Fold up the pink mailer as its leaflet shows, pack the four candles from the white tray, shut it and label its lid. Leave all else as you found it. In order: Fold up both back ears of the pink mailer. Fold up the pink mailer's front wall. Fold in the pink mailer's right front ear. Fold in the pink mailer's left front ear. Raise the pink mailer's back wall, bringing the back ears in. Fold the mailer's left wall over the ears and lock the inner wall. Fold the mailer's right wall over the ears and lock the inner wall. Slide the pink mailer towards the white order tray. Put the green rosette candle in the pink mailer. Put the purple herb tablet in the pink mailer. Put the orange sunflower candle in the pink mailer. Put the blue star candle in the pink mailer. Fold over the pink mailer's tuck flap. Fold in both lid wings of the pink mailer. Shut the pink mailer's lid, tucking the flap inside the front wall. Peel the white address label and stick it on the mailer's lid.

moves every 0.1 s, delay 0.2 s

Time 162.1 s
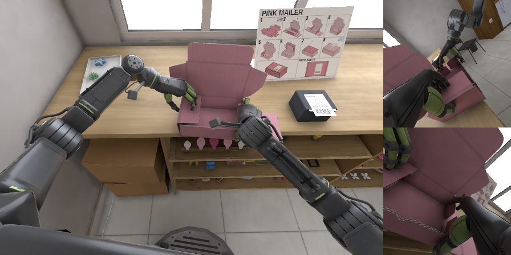C553 R544631353506596526521473594096t515487621i521610620m503628613r488610620l472607600e590611266 L495622365533594497406533510043t515482625i521425625m504424625r487425622l472423609e421589309 E508553

L504507498502500519500t502478495i500511498m500505499
L503509497501500516500t502479494i500510498m500505499
R501513499 L503512496501500512500t502479493i499511497m500504499
L503516495500500509500t503480494i499512497m500506499r500503500l500503500
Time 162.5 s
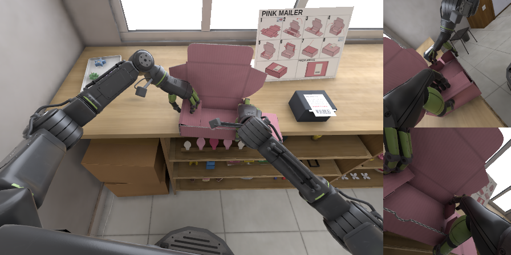C553 R544631353506596526521473594096t515487621i521610620m503628613r488610620l472607600e590611266 L495625364509600499401509510028t514472623i521430625m504428624r487429622l472427609e422584312 E508553

L502519494500500505500t503484496i500511498r500504500l500504500
L501520495t503485496r500504500
L501521495499501501500t502487496i500504499
R502513498 L500519495t502488497i500505499m500502500r500503500l500503500
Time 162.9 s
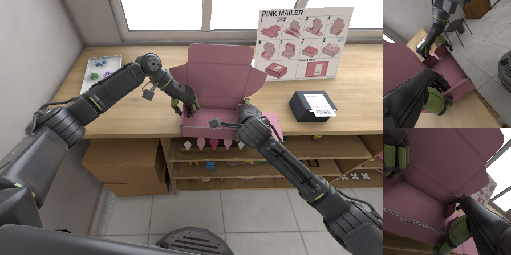C553 R544631353506596526521473594096t515487621i521610620m503630613r488610620l472607600e590612266 L494630363501600500401501510016t515466622i521436624m504434623r487433622l472431610e423585312 E508553

L500516496t501490498m500501501
Lt502491498i500506500r500503499
Rt500502501i500500501 Lt502492499i500504500m500500501
R501513499493500501500i500499501m500483508r500505497l500505497 Lt502494499i500503500r500501500
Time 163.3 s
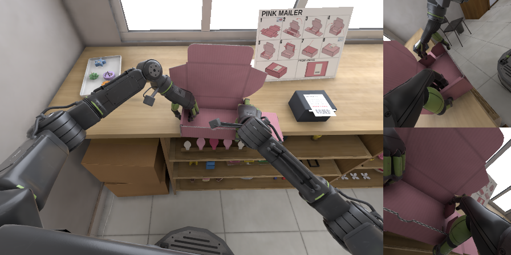C553 R544631353505596526521473594096t515487621i521610620m504630613r488610620l472607600e590612266 L494633362501600500401501511020t514469623i521434624m504433624r487435622l472433610e423586311 E508553

Rt500501500i500500501r500500501l500501500 Lt501496499i500502499m500499500r500499500
Rm500484508r500499501l500499501 Lt501495499i500503500
L498506499t502485495i500509498m500503499r500501500
Ri500500499 L497505499500499501500t503474490i500515496m500507498r501502499
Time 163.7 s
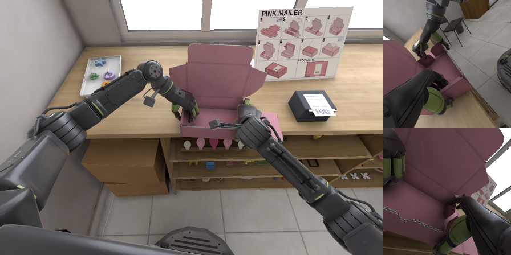C553 R544631353506596526521473594096t515488621i521611621m503630613r488611620l472609599e590612266 L494634362501600500401501511023t514470623i521433625m504432625r487434621l472433610e423586311 E508553

L497504498t504473489i500516495r501503499
L497504498500499502500t504473489i500518495m500509497l501502500
L497503498
L497503497
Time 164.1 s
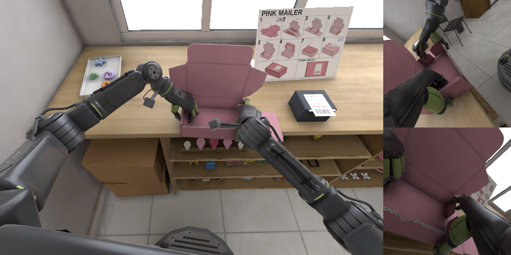C553 R544631353506596527521473594096t514488621i521610621m503630613r488610620l472607600e590612266 L494634361500600501400500510019t514467623i521433625m504433624r488434621l472434610e422586311 E508553

L497503498
hold
L497502499
hold
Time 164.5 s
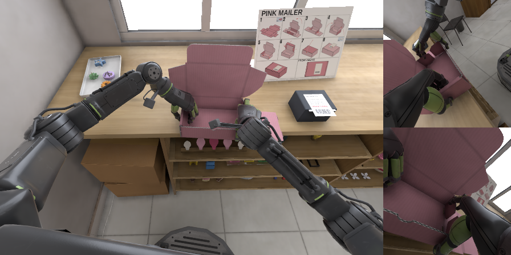C553 R544631353506596527521473594096t514488621i521611620m503630613r488610620l472607600e590612266 L494634361500600501400500509019t514467623i522433625m503433624r488434621l473435610e421586310 E508553

hold
L497501499
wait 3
L498500500
hold
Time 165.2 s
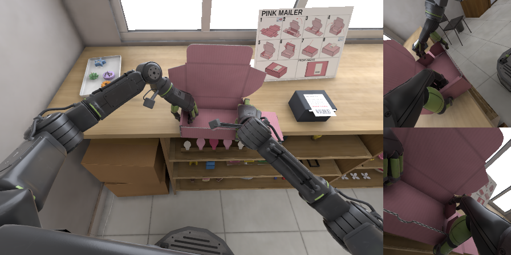C553 R544631353506596527521473594096t514488621i521611620m503631613r488610620l472607600e590612266 L494634361499600500400499509019t515467623i522433625m503433624r488434621l473435610e421586310 E508553

L499499500
L499499501500500501500
L500499501i499518494m501509496r500502500
hold
L500499500500500501500
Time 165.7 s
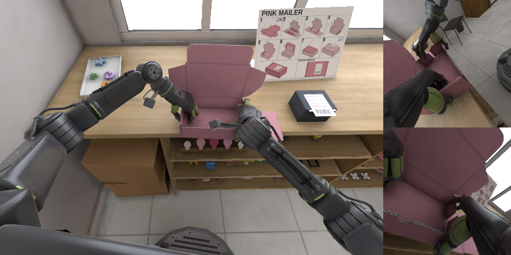C553 R544631353506596526521473594096t514488621i521611620m503631613r488610620l472607600e590612266 L494634361499600500400499509019t515467623i522433625m504433624r488434621l473435610e422586311 E508553

L500498501
hold
hold
Rt501501501i500499501 L500500500
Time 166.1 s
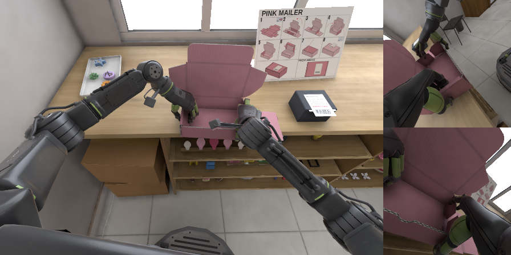C553 R544631353506596526521473594096t514488621i521610621m503631613r488610620l472607600e590612266 L494633361498600500400498509019t515467623i522434625m504434624r488434622l473435610e422586311 E508553

Rt501502501m501483508
Rt501501501
Rt501500500i500501500
L501500500t501486496i499509498m500504499r500501500
L501500499499499500500t500499500i500501500m500501500r500501500
Ri500499500 L502500499t500502500i500498500m500498500r500498500l500498500
L502500499500499500500t500503500i500496500m500496500r500495500l500495500
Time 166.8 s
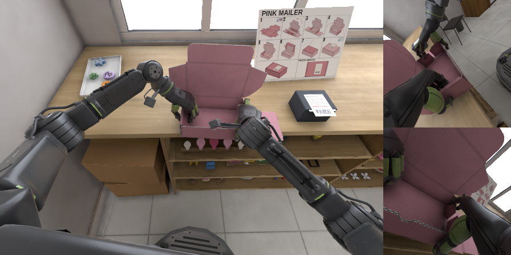C553 R544631353506596526521473594096t515488621i521611621m503631613r488610620l472607600e590612266 L494633361498600500400498509020t515468624i521433625m504433624r488434622l473435610e422586311 E508553

L503500499500499500500t500509500i500493500m500492500r500492500l500490500
L502500499500499499500t501509500i500493500m500491501l500491500
Rt500501500r500505497l500505497 L502502499t501508500i500494500m500492501
L501504500500499500500t500503501i499497500m500497501
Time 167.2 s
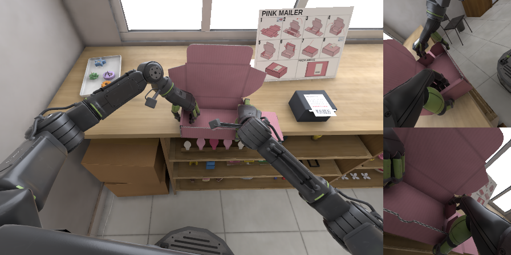C553 R544631353506596526521473594096t515488621i521610621m503631613r488610620l472607600e590612266 L495634360499600500400499507034t515475624i522427625m504427624r488428622l473428610e422587310 E508553

L502505500m500503500
Rt500501501i500499500 L502505501t500499500m500505500
Rt500502501 L502505501i500501500
Rr500495503l500497502 L501505500i500504500m500503500
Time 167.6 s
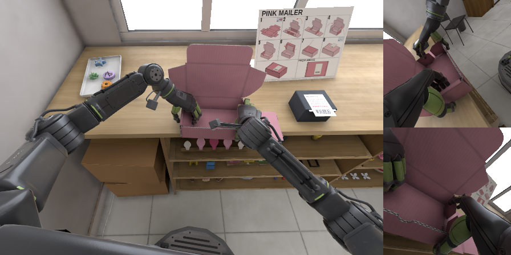C553 R544631353506596526521473594096t515489621i521610621m503631613r487615617l472610598e590612266 L496635360500600500400500506042t515480625i521423625m504424625r488426622l473425610e422587310 E508553

Rt500499500i500502500 L501504500
hold
Rt500499500i500501500
Rt500501500i500499500r500504497l499506495 Lm500501500
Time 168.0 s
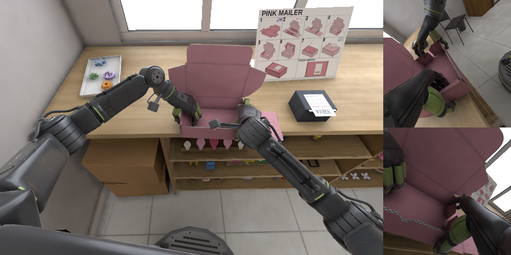C553 R544631353506596526521473594096t515489622i521610621m503631613r487611620l473606601e590612266 L496637360500600500400500506038t515479624i521426625m504427625r488426622l473425610e423588310 E508553

Rt500502500i500498500
Rt500500499i500499500
Ri500501500
Rt501500500i500501500 L499501500
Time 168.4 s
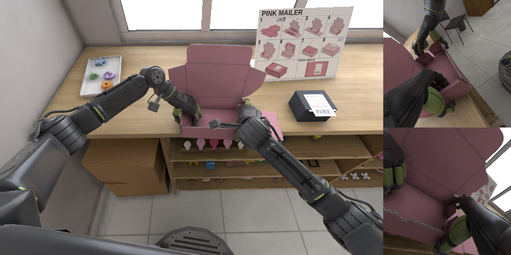C553 R544631353506596526521473594096t515489622i521609621m503631613r487614617l473608599e590612266 L496637360500600500400500506038t515479624i521426625m504427625r488426622l473425610e423588310 E508553

Rt500502501i500499500
Rm501482508
Rt500503501r500498501l499500500
Rt500504501i500499500r500495503l499499501
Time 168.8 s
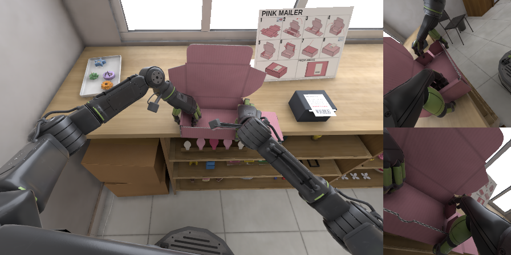C553 R544632353506596527521473594096t515489622i521609621m503631613r487615617l473609599e590612266 L496637360500600500400500506038t515479624i521426625m504427625r488426622l473425610e422588310 E508553

Rt500498500i500502500m501483508 Lt500497500i500504500r500504500l500502500
Rt500498500i500502500 Lt500496500i500505500m500500501r500505500l500503500
Rt500499500i500501500 L500499501500501500500t500496500i501500500m500499500r500505500l500504500
Rt500502500i500498500m501482508r500505497l500505496 L499499501t500496500r500505500l500504500
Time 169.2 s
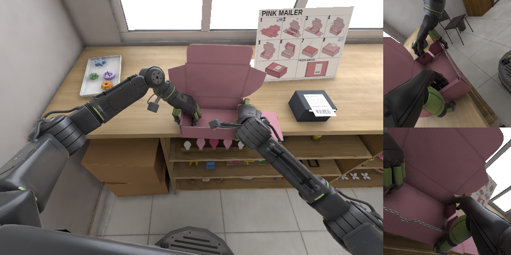C553 R544631353506596527521473594096t515489622i521610621m503631613r487610620l472607600e590612266 L496637360500600500400500506035t515477624i521428626m504427625r488429622l473426610e422588310 E508553

L498498501t500492499i500506499m500503499l500505500
Rt500500499i501500500m501483508l500504497 L498497501t501480494i499513497m500507498r500504499
Ri500501500 L498497501t503471489i499518495m500510497r500506498
Rt500498500i500502500r500495503l500497502 L499496501r500506498
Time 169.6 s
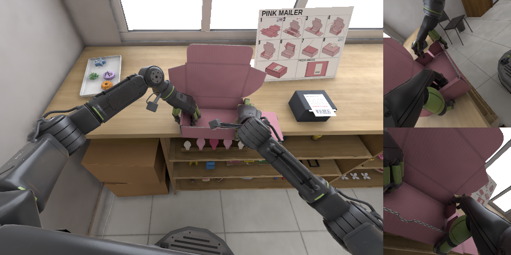C553 R544631353506596527521473594096t515490622i521609621m503631613r487614617l472610598e590612266 L495637360500600500400500507026t516472624i521432625m504430625r488432622l473432610e422588310 E508553

Rt500498500r500495503 L499497501t503474490i500517495m500508498l500502500
L498497501
L497497500t502475490i499518495l500502500
L497497500t502474490i499519495m501509498l500502500
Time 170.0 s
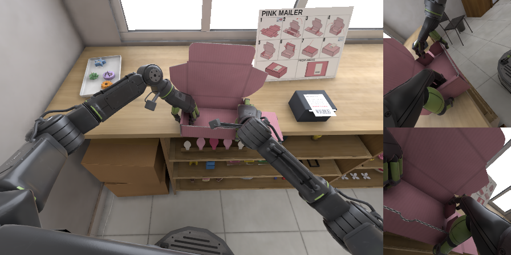C553 R544631353506596526521473594096t515487621i521611621m503631613r487610620l473605602e590612266 L494635360500600500400500508022t516469623i521432625m504432624r487433622l472434610e421587310 E508553

L496498501
L497498501i499519494m500510497l500502500
hold
Lt503476490i499519494m500509497r501505499l500502500
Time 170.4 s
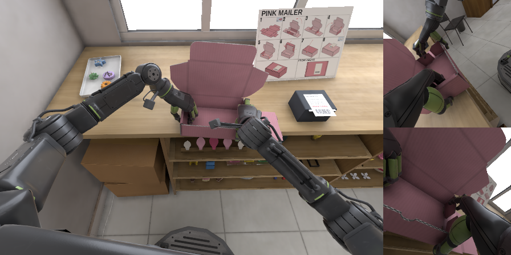C553 R544631353506596526521473594096t514488621i521611621m503631613r487610620l473605602e590612266 L493634360500600500400500508016t515466622i521435625m504434624r487434621l472436610e421587310 E508553

hold
hold
Lt503476490m501508498r500504499l500502500
hold
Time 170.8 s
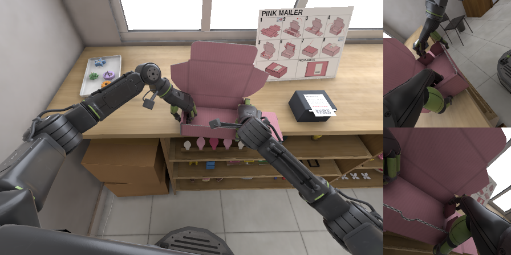C553 R544631353506596526521473594096t514488621i521611621m502631613r487610620l473605602e590612266 L493634360500600500400500507011t515464622i520438625m504437624r488437621l472438610e421587310 E508553

Rt501499500
Lt503477490i500515495m500506498r500503500l500502500
Lm500506498l500502500
Ri500500499 Lt503477490i500515495r500501500l500502500
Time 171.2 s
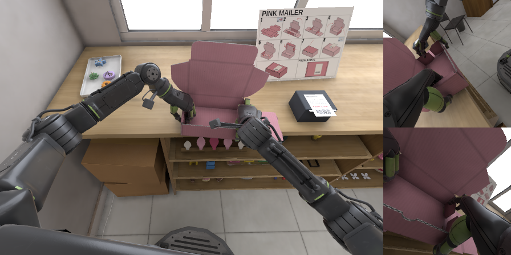C553 R544631353506596526521473594096t515487621i521611621m502631613r487610620l473605601e590612266 L493634360499600500400500507005t515461622i520442624m505441624r488440620l472440610e421587310 E508553

Rm502484508 Lm500506498r500502500l500502500
hold
Rt500501500 Li499515494l501503499
Rm502483508 L502499500r500503499
hold
L502498500
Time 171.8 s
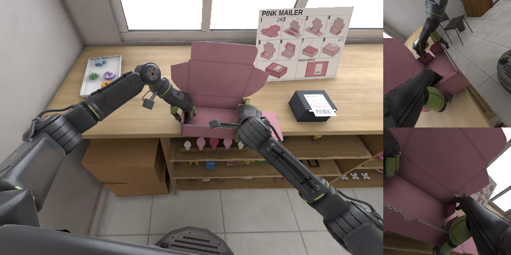C553 R544631353506596526521473594096t515487621i521611620m502631613r487610620l473606601e590612266 L493634360500600500400500507004t516461622i522443625m504442624r488442621l472442609e421587310 E508553

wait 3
L501501500
L501503500
L501505500
L501505500
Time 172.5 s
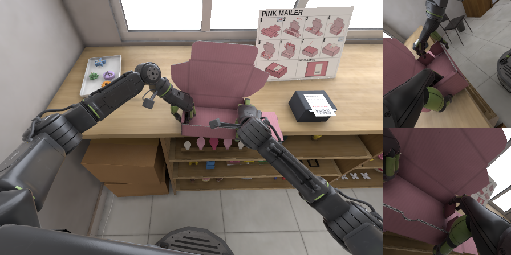C553 R544632353506596526521473594096t514487621i521611620m502631613r487610620l472606601e590612266 L493634360500600500400500507004t516461622i522443625m504442624r488442621l472442609e421587310 E508553

L502504501
L502504501
Rr500505497l499506496
Rt500501501i500499501
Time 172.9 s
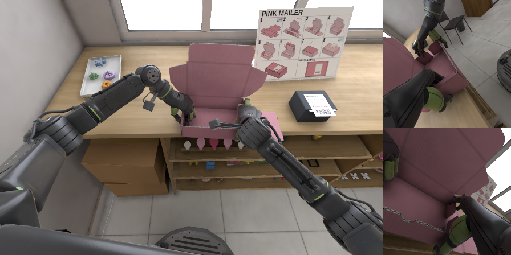C553 R544632353506596526521473594096t515487621i521611620m503631613r487610620l472606601e590612266 L493637360500600500400500507004t516461623i522443625m504442624r488442621l473443609e421588309 E508553

Rt500502501
hold
Rt501500500i500501500r500495503l500496503 Lt501482493i498510496l499500500
Ri500501500r500495503 Lt500494498i499504499m500502499r500501500l499500500
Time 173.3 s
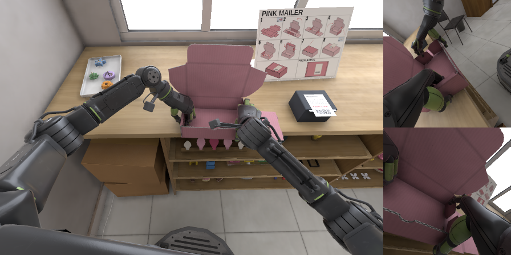C553 R544632353506596526521473594096t515488622i521610621m503631613r487615617l471611597e590612266 L493637360500600500400500507004t516461623i522443625m504442624r488442621l473443609e421588309 E508553

Rr500501499l500501499 Lt500501500i500499500m500499500r500499500l500499500
Rr500501499l500502498 Lt500503500i501497500m500496500r500496500l501497500
Rt500501500i500499500r500504498l500504497 Lt500504500i501495500m500494500r500494500l501494500
Rt500502500 Lt500511500i500489500m500491501r500490501l498487500
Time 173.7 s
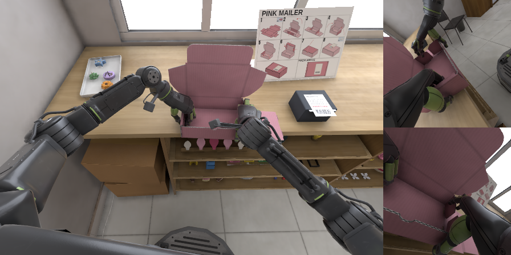C553 R544632353506596526521473594096t516487621i521611621m504631613r487613618l472609599e590612266 L493637360500600500400500507009t516465623i522441625m504441624r488441621l473442609e421588309 E508553

Rt500501500r500497502l500498501 Lt499512500i499491500l499489500
L500500500t499508501m500495501l500493500
Ri500501500l500497502 Lt499502501r500498500
Li500500501
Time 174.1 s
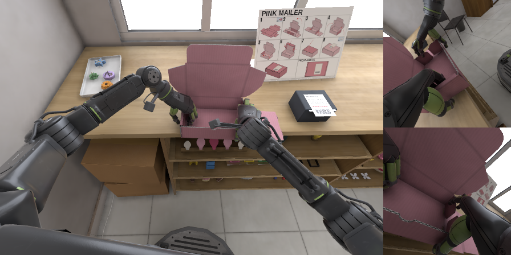C553 R544632353506596526521473594096t516488621i521610621m504631613r487611619l472606601e590612266 L493637360500600500400500507030t515476623i521431625m504432625r488431622l472429609e421588309 E508553

hold
hold
Ri500499500r500505497l499507495 L500498501
Rt500501500 L500486504500499497500
Rt500491497i500503498m500486506l500504497 L500473507500499493500e493491502
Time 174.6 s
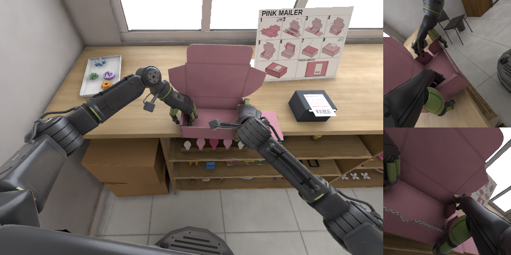C553 R544632353506596527521473594096t515488621i521610621m504631613r487611619l472606601e590612266 L493637360500600500400500507030t515475624i521431626m504431625r488431622l473429609e421588309 E508553

Rm500483507l500504497 L499475506500499493500
Rm501481509 L499488503
Rm501478510
Rm501475511l500501499
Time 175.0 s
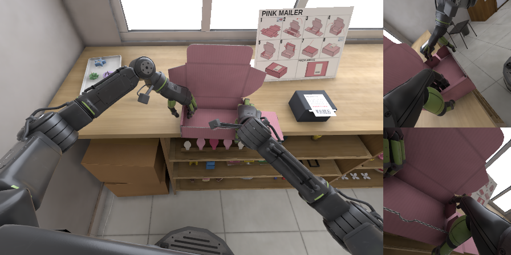C553 R544632353506596526521473594096t516480619i521613619m503631612r487615617l472611597e590612266 L493628362508600500400508506030t515475624i521431626m504431625r488431622l473429609e419585310 E508553

R501513498m501472511
R501513497m501470511
Rt501500500m501467511
Rm501464511
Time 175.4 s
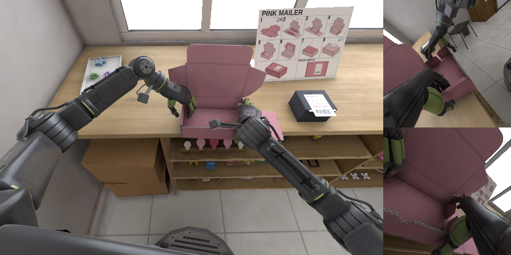C553 R544631353506596527521472594096t516479618i521613619m504629614r487615617l473610598e590612266 L493628362508600500400508506030t515475624i521431626m504431625r488431622l473429609e419585310 E508553

Rt501500500m501462511
Rm500461510
Rt499500500m500460509
Rm500459509
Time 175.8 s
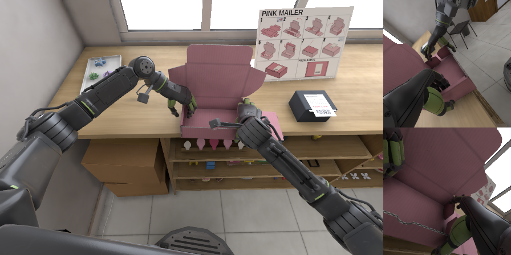C553 R544631354506596528521472594096t517480618i521613619m505627616r487615617l473610598e590611266 L493628362508600500400508506030t515475624i521431626m504431625r488431622l473429609e419585310 E508553

Rm500459508
Rm500460507 L500497500500500499500
R501517495m500461506 L498490501500500497500
R501517495m500461505 L495483502499500495500
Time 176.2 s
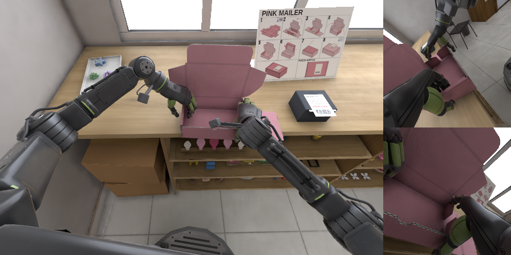C553 R544630354506596529520471593096t515480618i521613619m504622618r487615617l473610598e590611266 L493628362508600500401508506030t515475624i521431626m504431625r488431622l473429609e418585310 E508553

R501516495 L492482502499500493500
L491487502500500493500
R501517495 L492496501500500495500
R501516495 L493502501499500497500
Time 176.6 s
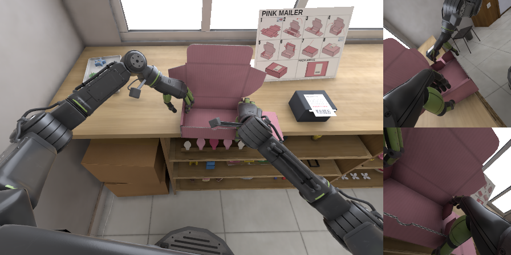C553 R544629354506596528520471593096t515480618i521613619m504616618r487615617l472611598e590611266 L490621363518598500402518506030t515475624i521431626m504431625r488431622l473429609e415585308 E508553

Rm500469505 L497503500499500498500
R501516496m500471505
R501516496m500473505 Li500500499
R501516496m500474505
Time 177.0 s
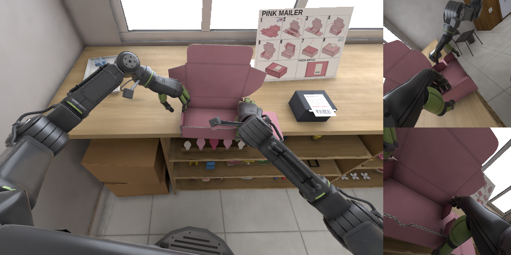C553 R544629354506596528521471594096t515480618i521613619m504612620r487615617l472611598e590611267 L488621363521598499402521505030t515475624i521430626m504430625r488431622l473429609e414586307 E508553

R501516496m500476505 L500502500
R501516496m500477505 L500504500m499501500
R501515496m500478505 L501507500
L501509501
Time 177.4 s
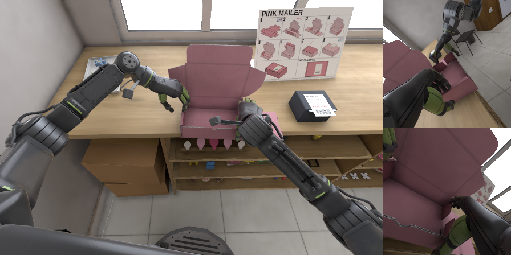C553 R544628354506596527521472594096t515480618i521613619m504610621r487615617l472611598e590611267 L488622363522598499403522506031t515475624i521430625m504430625r488431622l473429609e414586307 E508553

R501515497m500479505 L500510501i500500501m500501501
Rm500479505 L499510501
Rm501480504 L499511501m500501502
R501514498
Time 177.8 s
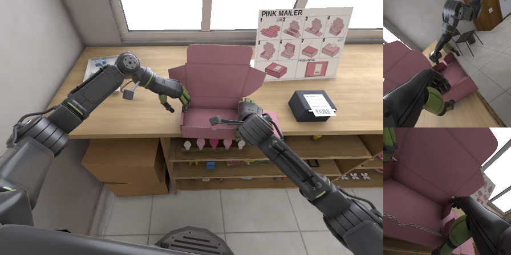C553 R544628354506596527521472594096t515480618i521613619m503611622r487615617l472611598e590611268 L488622364523597500403523506030t515475624i521431625m504431624r488431622l473429609e414587307 E508553

Rm501481504 Lm500501502
Rm500482503
Lm500500502
R501512498m500483503 L500509500499500504500t500507500i499492500m500492503r500492500l500492500
R500502497495500501500m500484503 L502503497499499509500t500519500i499479499m500480502r500483500l500481500
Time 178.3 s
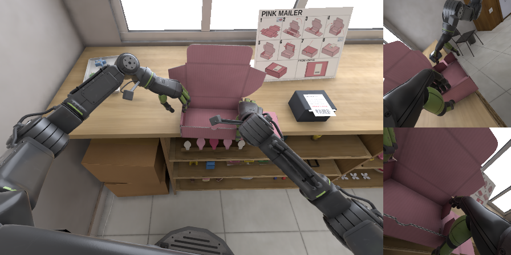C553 R544628353506596526521473594096t515480618i521613619m504611622r487615617l472611598e590611268 L488622364523597500403523506030t515475624i521431626m504431624r488431622l473429609e414587307 E508553

R501491496496500500500 L506496494499499513500t500519500i499474498m500477502l500484500
R506482496497498500500m501489502 L512492492500499514500i500486500m500480500r500488500
R511475497498495500500m500510498 L515491492501498514500i501498500m500495499l500497499
R517476497497492500500m500516496 L517498492501498514500i501504501m500502499
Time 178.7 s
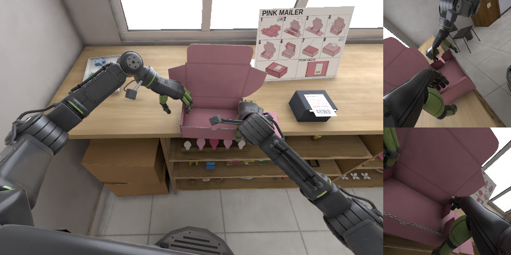C553 R545626351506597524520475595096t515480618i521613619m504597625r487615617l472611598e591609267 L489622361510599499401510505068t515493624i520408625m504411627r488415622l472411609e415583308 E508553

R522479499495490501500m500515496 L517506495501498512500m500504499
R527482501492488501500 L515514497500499509500
R527484502492488501500 L511519499500499506500
R516489501496493501500e516485500 L506521499500499504500
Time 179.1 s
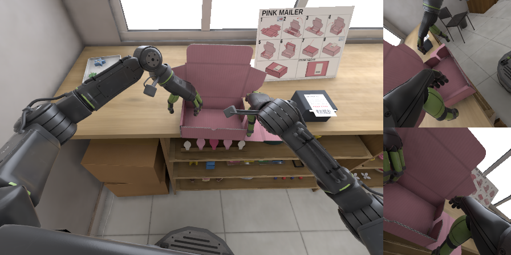C553 R552616351503598519507481598096t515480618i521613619m504612621r487615617l472611598e600602268 L495623359491600500400491502071t515496624i521410626m504410625r488411622l472409608e422581313 E508553

R504496499m500501500 L503523498
L501524499501500501500
R499499499500500500500 L501523499501500501500
L500513499500500501500
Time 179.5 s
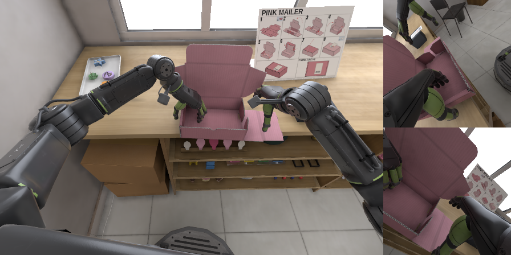C553 R558613351501599513499487599096t516480618i521613619m504614621r487615617l472611598e604599268 L498633359486599500401486501070t515496624i521411626m504410625r488411622l472409608e425584312 E508553

hold
hold
hold
Lt501500500i499498499
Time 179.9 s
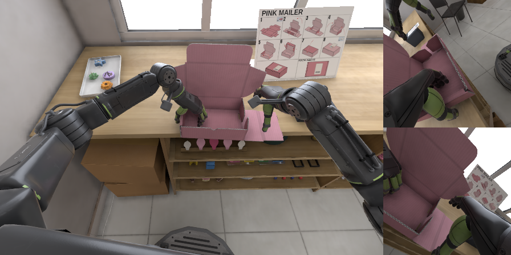C553 R558613352501599513499487599096t516480618i521613619m504615621r487615617l472611598e604598268 L498636359486599500401486501069t515496624i521412626m504411625r488411622l472409608e426585312 E508553

Li499497499
R499499498 Li499497500
R499498497
Li500497500m500499501
Li500496500
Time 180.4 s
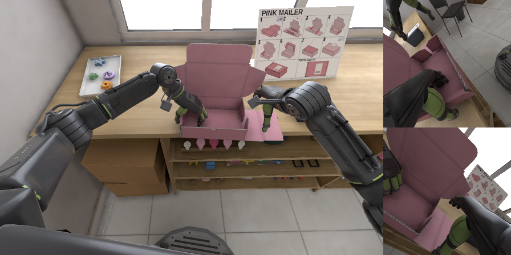C553 R558613351501599513499487599096t516480618i521613619m504615621r487615617l472611598e604599268 L498636359486599500401486501070t515496624i521412625m504411625r488411622l472409608e426585312 E508553

hold
Lm500498501
Ri500500501 Lt500499501
Rt500502501i500498502m500499501r500499500
Rt500505503i500495504m500496502r500497502l499500500 Li499495500
Rt500507504i500492504m500493503r500495503l499497502
Rt500508504i500494503m500493504r500493504l500495504
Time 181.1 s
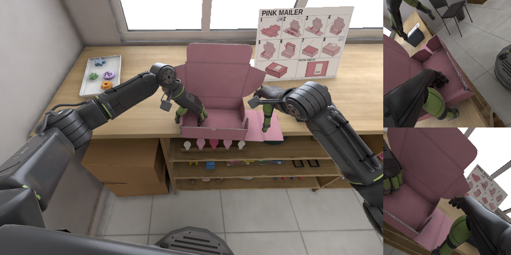C553 R558613351501599513499487599096t516481620i521612621m504613622r487614617l472611598e604599268 L498636359486599500401486501070t515496625i521411625m504411625r488411622l472409608e426585312 E508553

Rt500504502l500496503 Lt500499500
Rm500498501
Lt499499499
Li500496500
